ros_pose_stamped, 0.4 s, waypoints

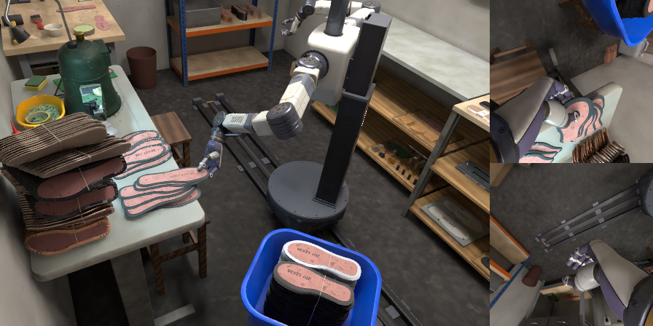R 460 -564 884, 92 -23 -31, -30 8 -95, 21, tips 15 29 125, 21 65 125, 4 65 125, -12 65 122, -28 67 109. L 284 668 765, 14 99 -3, 21 0 98, 14, tips 15 -32 124, 21 -62 125, 4 -59 125, -12 -60 122, -28 -61 109. Base. Camera -268 1544 1706, 30 -70 -65, -89 -44 6
right_pose: {position: {x: 0.4600, y: -0.5641, z: 0.8842}, orientation: {x: -0.497, y: 0.638, z: -0.464, w: 0.362}}
right_gripper: {position: 0.0210}
right_thumb: {thumb_x: 0.0149, thumb_y: 0.0289, thumb_z: 0.1246}
right_index: {index_x: 0.0208, index_y: 0.0650, index_z: 0.1252}
right_middle: {middle_x: 0.0039, middle_y: 0.0647, middle_z: 0.1253}
right_ring: {ring_x: -0.0121, ring_y: 0.0648, ring_z: 0.1217}
right_little: {little_x: -0.0276, little_y: 0.0673, little_z: 0.1094}
left_pose: {position: {x: 0.2839, y: 0.6676, z: 0.7653}, orientation: {x: -0.125, y: -0.706, z: -0.697, w: 0.026}}
left_gripper: {position: 0.0139}
left_thumb: {thumb_x: 0.0155, thumb_y: -0.0316, thumb_z: 0.1243}
left_index: {index_x: 0.0214, index_y: -0.0619, index_z: 0.1252}
left_middle: {middle_x: 0.0043, middle_y: -0.0592, middle_z: 0.1253}
left_ring: {ring_x: -0.0124, ring_y: -0.0598, ring_z: 0.1218}
left_little: {little_x: -0.0279, little_y: -0.0612, little_z: 0.1091}
base: {forward: 0.0000, left: 0.0000, turn_left: 0.000}

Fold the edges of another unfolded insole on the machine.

right_pose: {position: {x: 0.4605, y: -0.5640, z: 0.8842}, orientation: {x: -0.497, y: 0.638, z: -0.464, w: 0.362}}
right_gripper: {position: 0.0212}
right_thumb: {thumb_x: 0.0149, thumb_y: 0.0287, thumb_z: 0.1247}
right_index: {index_x: 0.0208, index_y: 0.0654, index_z: 0.1253}
right_middle: {middle_x: 0.0040, middle_y: 0.0646, middle_z: 0.1253}
right_ring: {ring_x: -0.0120, ring_y: 0.0640, ring_z: 0.1222}
right_little: {little_x: -0.0277, little_y: 0.0675, little_z: 0.1088}
left_pose: {position: {x: 0.2837, y: 0.6675, z: 0.7653}, orientation: {x: -0.121, y: -0.706, z: -0.698, w: 0.022}}
left_gripper: {position: 0.0005}
left_thumb: {thumb_x: 0.0146, thumb_y: -0.0385, thumb_z: 0.1244}
left_index: {index_x: 0.0214, index_y: -0.0545, index_z: 0.1253}
left_middle: {middle_x: 0.0043, middle_y: -0.0512, middle_z: 0.1254}
left_ring: {ring_x: -0.0125, ring_y: -0.0516, ring_z: 0.1218}
left_little: {little_x: -0.0271, little_y: -0.0535, little_z: 0.1092}
base: {forward: 0.0001, left: -0.0001, turn_left: 0.000}
